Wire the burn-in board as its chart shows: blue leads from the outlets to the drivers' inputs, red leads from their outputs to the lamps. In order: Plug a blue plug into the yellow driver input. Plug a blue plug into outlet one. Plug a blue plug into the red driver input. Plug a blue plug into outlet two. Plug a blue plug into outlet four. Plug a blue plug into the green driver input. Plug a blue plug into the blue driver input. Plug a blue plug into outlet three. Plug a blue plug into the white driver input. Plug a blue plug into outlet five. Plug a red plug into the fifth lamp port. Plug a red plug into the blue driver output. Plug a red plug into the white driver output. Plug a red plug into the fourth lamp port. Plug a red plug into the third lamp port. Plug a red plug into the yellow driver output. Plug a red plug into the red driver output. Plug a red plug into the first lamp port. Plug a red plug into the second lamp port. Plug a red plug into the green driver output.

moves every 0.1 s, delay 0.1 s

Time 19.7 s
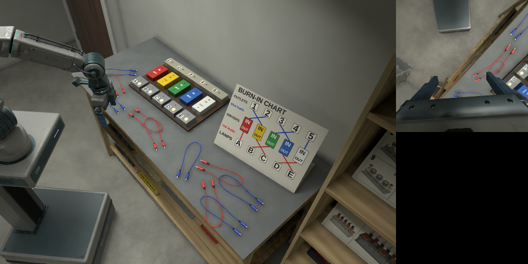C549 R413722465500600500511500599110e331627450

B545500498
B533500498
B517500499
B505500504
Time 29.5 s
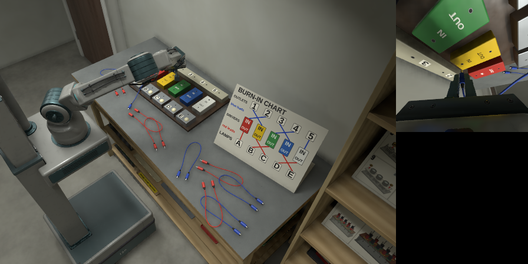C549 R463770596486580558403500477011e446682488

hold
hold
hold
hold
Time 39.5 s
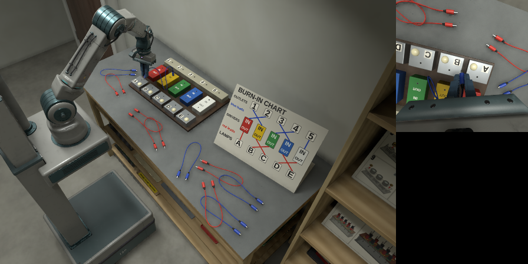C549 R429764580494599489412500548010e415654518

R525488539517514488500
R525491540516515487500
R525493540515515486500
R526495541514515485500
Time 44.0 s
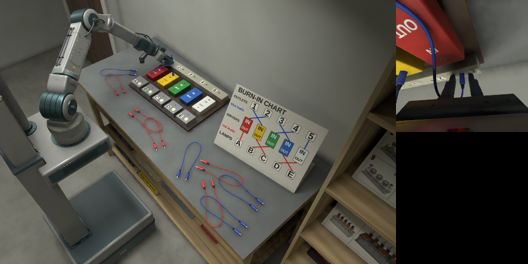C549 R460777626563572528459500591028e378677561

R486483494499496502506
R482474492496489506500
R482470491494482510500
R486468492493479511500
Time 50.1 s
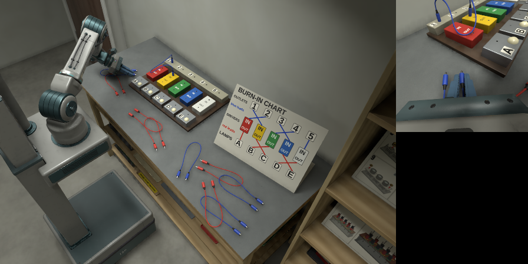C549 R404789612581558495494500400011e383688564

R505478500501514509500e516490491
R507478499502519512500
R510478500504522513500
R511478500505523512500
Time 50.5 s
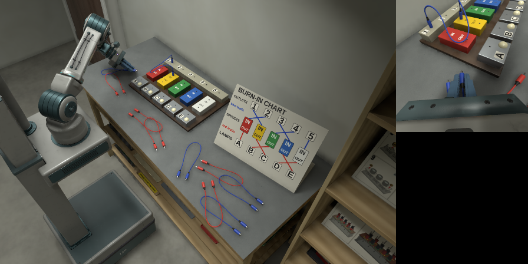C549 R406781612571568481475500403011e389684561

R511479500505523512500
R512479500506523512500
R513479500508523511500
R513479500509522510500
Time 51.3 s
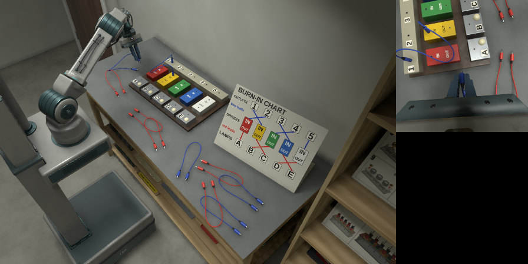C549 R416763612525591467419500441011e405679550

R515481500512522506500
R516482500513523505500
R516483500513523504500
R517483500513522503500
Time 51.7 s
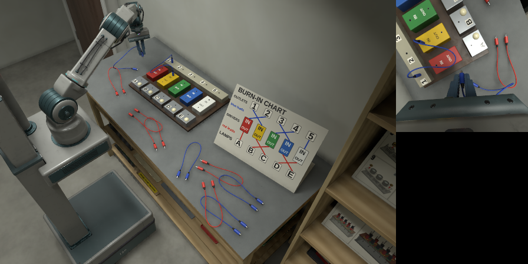C549 R422756613507597479404500471011e412673541

R518484500514522502500
R519485499514522501500
R520487500514523499500
R521490501513523498500e504485478
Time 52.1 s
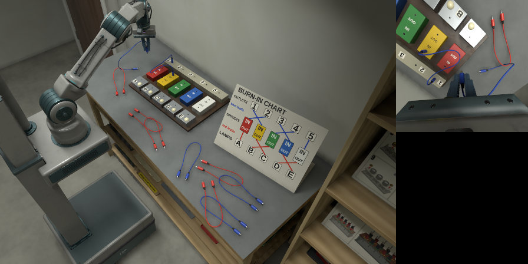C549 R430749613500600498400500504011e417666531

R521495501513522497500
R522501500513522496500
R519508500513522495500
R515514500512522494500
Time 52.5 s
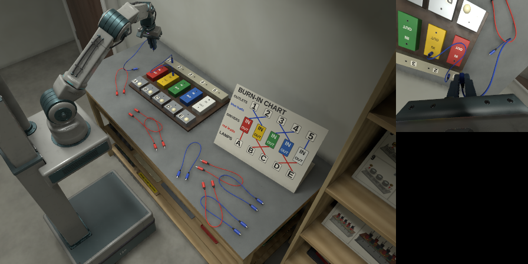C549 R439747613507598516407500537011e417659523

R511519501511523493500
R508522501511523492500
R505523500510523490500
R503523500509522490500
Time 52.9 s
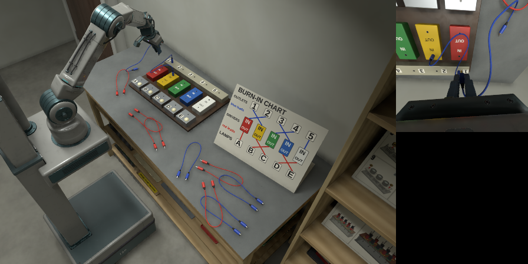C549 R445755613524593527425500566011e411655524

R502524500508522489500e457501536
R502525500507522489500
R501523500505518491500
R500519501503512493500
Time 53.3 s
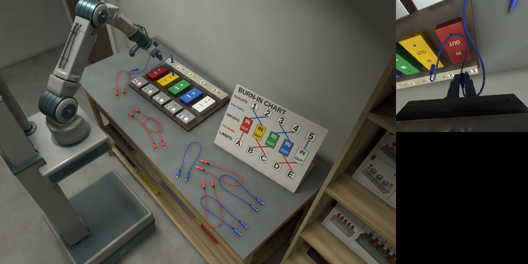C549 R446765613546584527450500587011e394655538

R501511500501506496500
hold
hold
hold
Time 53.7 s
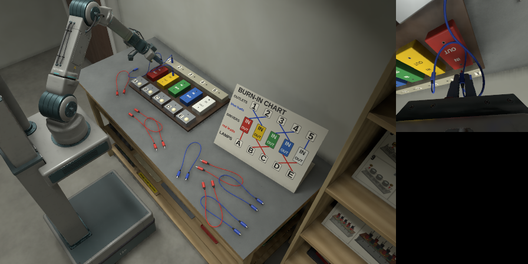C549 R446770613554581524460500592011e386659546

R500488500
R498475499
R491464498500500501500
R483460497499500502500
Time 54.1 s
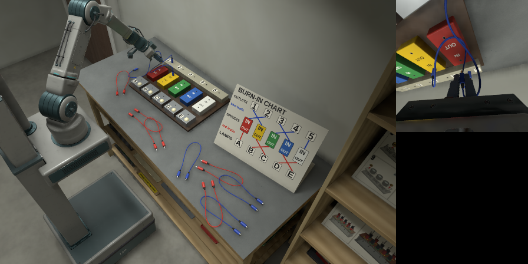C549 R446765613554581524460500592011e386656543

R475461497498500504500
R470465496498500505500
R467468495498500505500
R467469495498500504500
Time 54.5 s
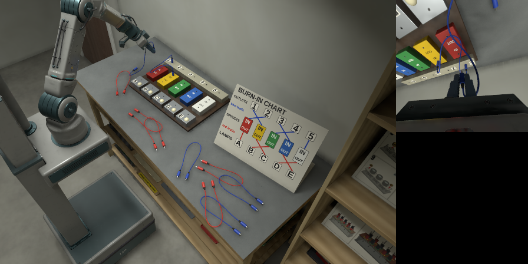C549 R436749612550583523460500591011e384646533

R467469495498501505500
R467469495497500505500
R467468496497500505500
R467468496498500505500
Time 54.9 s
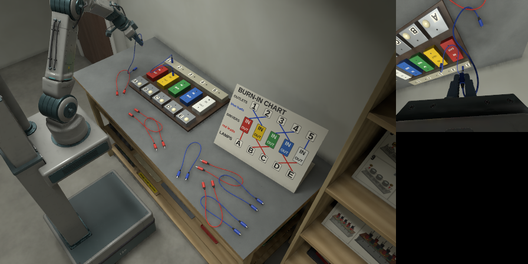C549 R422735610545587520460500592011e379639524

R467469496498500505500
R468470495498500505500
R470472494498500505500
R471473494497500505500
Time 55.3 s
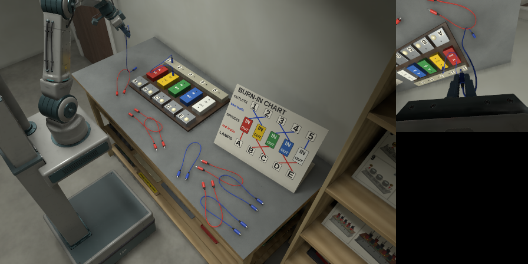C549 R408722608538591517460499592011e375634517

R472474494497500505500
R472474495498500504500
R473475494498500504500
R474476493498500505500
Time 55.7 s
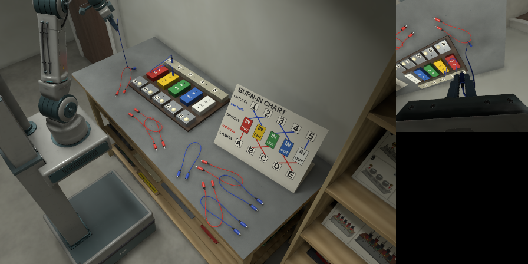C549 R396711605532594514460500592011e371631512

R476478494498500505500
R477479494498500505500
R476479494498500504500
R477479493498500504500
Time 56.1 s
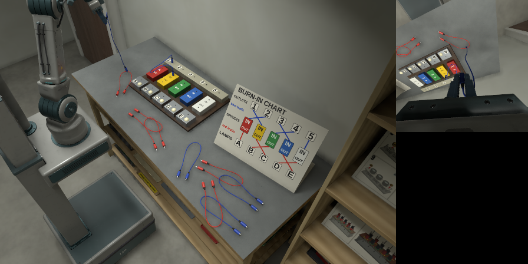C549 R385701603525596512460500591011e368630509

R477479493498500505500
R477479493498500505500
R477479493498500504500
R477480493498501504500
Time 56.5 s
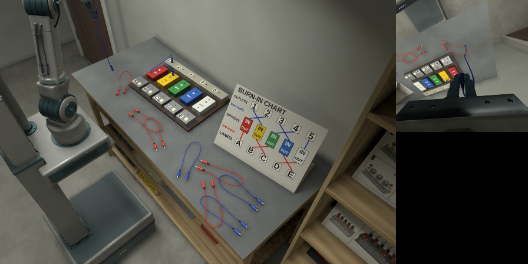C549 R375692600519598509459499591011e366629507

R479482494498501504500
R482484495498500504500
R489490497
hold
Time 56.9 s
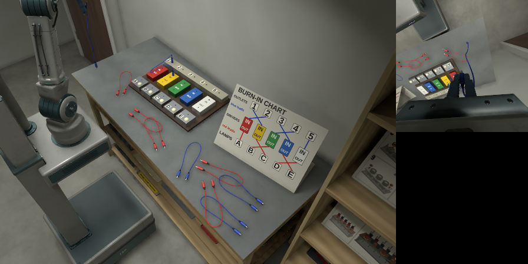C549 R366684597513599506460500592011e365628506

hold
hold
hold
hold
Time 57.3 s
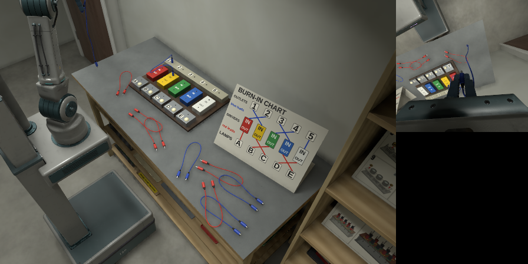C549 R365683597513599506460500592011e364628506

hold
hold
hold
hold
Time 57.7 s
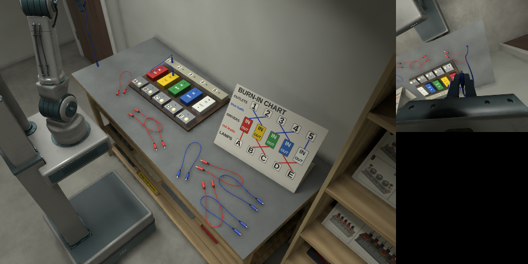C549 R365683597513599506460500592011e364628506

hold
hold
hold
hold
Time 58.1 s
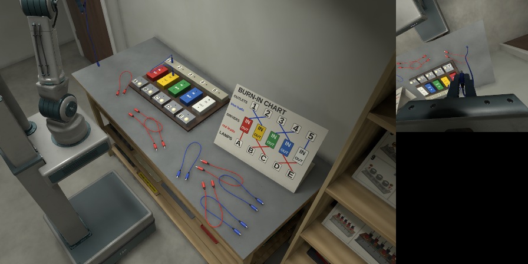C549 R365683597513599506460500592011e364628506

hold
hold
hold
hold
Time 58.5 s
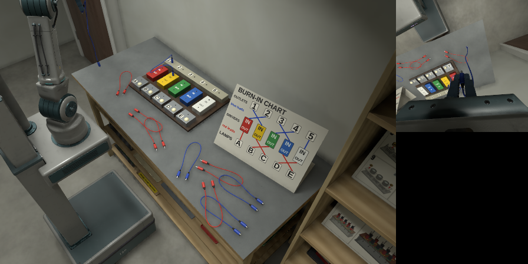C549 R365683597513599506460500592011e364628506

hold
hold
hold
hold
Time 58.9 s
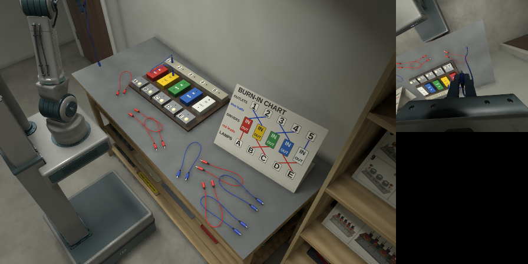C549 R365683597513599506460500592011e364628506

hold
hold
hold
hold
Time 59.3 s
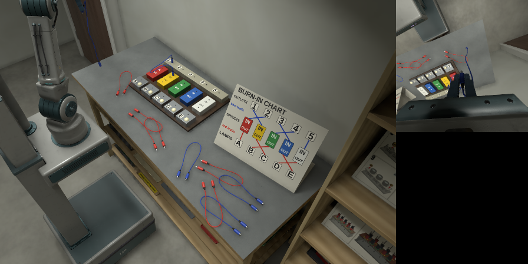C549 R365683597513599506460500592011e364628506

hold
hold
hold
hold
hold
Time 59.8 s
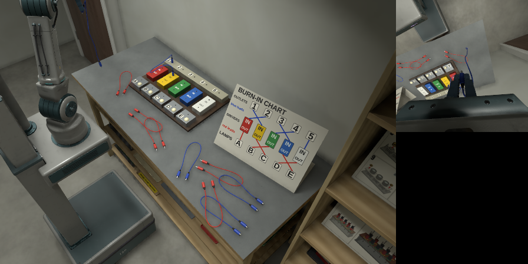C549 R365683597513599506460500592011e364628506

hold
hold
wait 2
R500511500
R497521499
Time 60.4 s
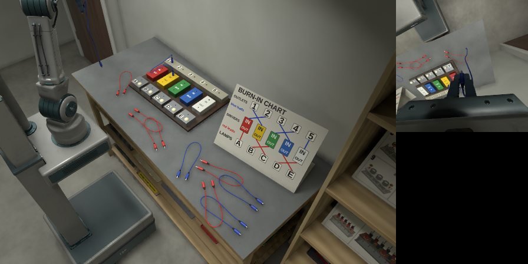C549 R365683597513599506460500592011e364628506

R481523498
R465519498
R468522500501500498500
R487528503502500496500
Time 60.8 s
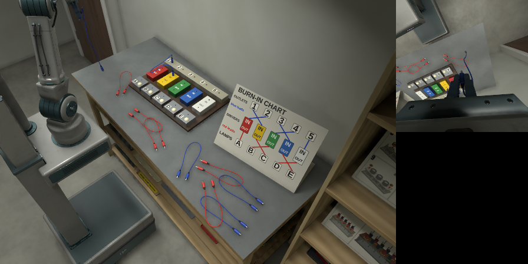C549 R357692596513599506460500592011e363628506

R516533506503500495500
R538534508503500494500
R549533509503500494500e513503507
R551532508502499494500
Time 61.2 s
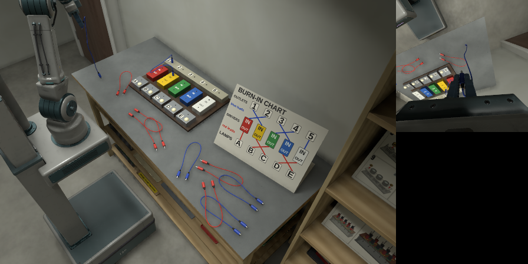C549 R361705599520597509460500592011e363629509

R551531508502500494500
R551531508503500494500
R550531508503500494500
R551531508503500494500
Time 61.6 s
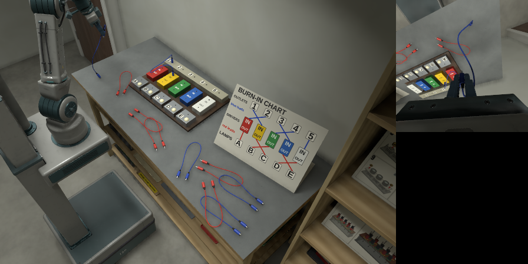C549 R383719602529595512460500592011e369631513

R551532509503500494500
R551532509503500494500
R551531508503500494500
R551531508503500494500
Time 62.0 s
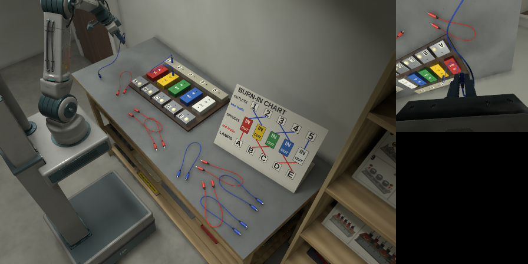C549 R405733606536592516460500592011e376636520

R551531508503500494500
R551531509503500494500
R551531509503500494500
R549532509503500494500e518523522
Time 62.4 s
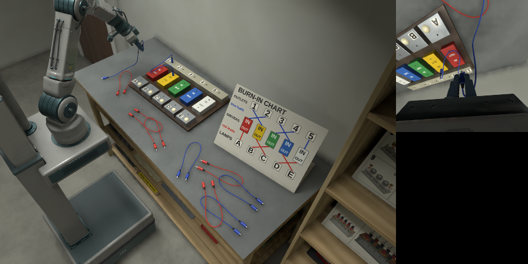C549 R426746609544588519460500592011e383643529

R542537508503500494500e513526525
R533542506503500493500e504527529
R519537504503500494500e494523527
R507528502502500496500e489517522
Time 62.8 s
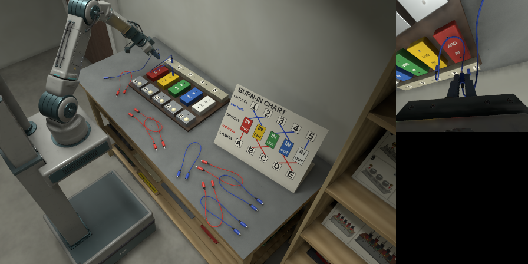C549 R445762612551583522460500592011e388654540

R501515500e491509512
R499505500501500499500e496503504
Re499500500
hold
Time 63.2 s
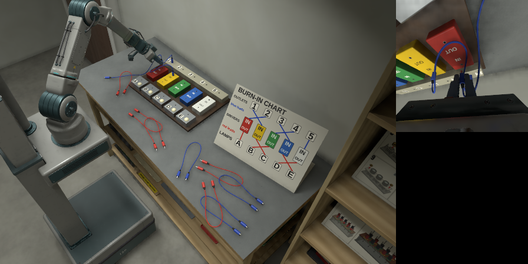C549 R446770613554581524460500592011e385659546

R500500500
R501506501
R500511501
R500512501
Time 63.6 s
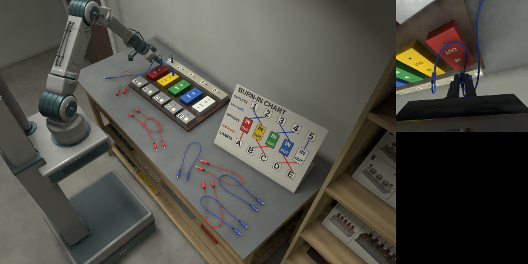C549 R446771613554580524460500592011e385659547

R499510500
R499508500
R500507500
R500505500
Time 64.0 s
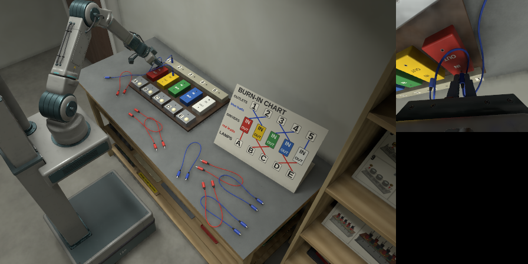C549 R446775613555580524460500592011e384662549

hold
hold
hold
hold
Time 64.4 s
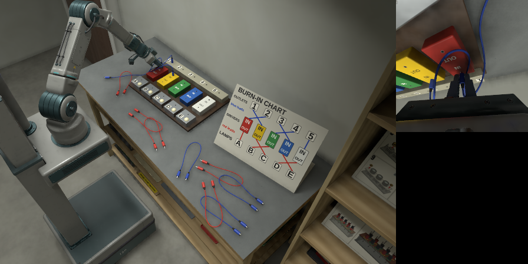C549 R446776613555580524460500592011e384662550

R500505500
R500508500
R500510500
R500511500
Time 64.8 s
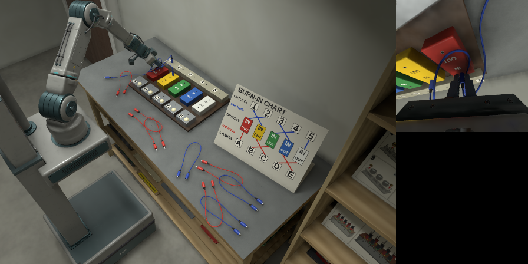C549 R446776613555580524460500592011e383663550

R500509500
R500507500
R500503500
R500500500
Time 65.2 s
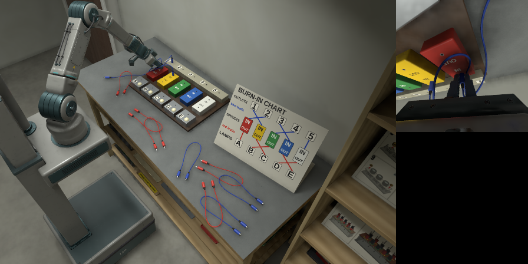C549 R446777613555580525460500592011e382664551

R500499500
hold
hold
hold
